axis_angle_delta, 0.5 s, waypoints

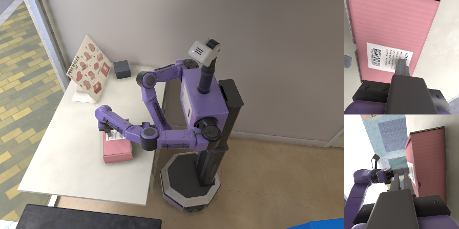R 456 -31 118, 97 -25 -5, -6 0 -100, 13. L 584 -25 93, 0 0 -100, 100 1 0, 0. Base. Camera 409 857 1394, -14 -60 -79, -98 17 5

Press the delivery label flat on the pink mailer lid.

right position: -1.0 -7.3 2.3; rotation: 0.04 -0.13 0.99 15.8
left position: -3.6 -0.1 -0.2; rotation: -0.20 0.20 0.96 0.1; gripper: 0.1
base: 0.0 0.0 0.0
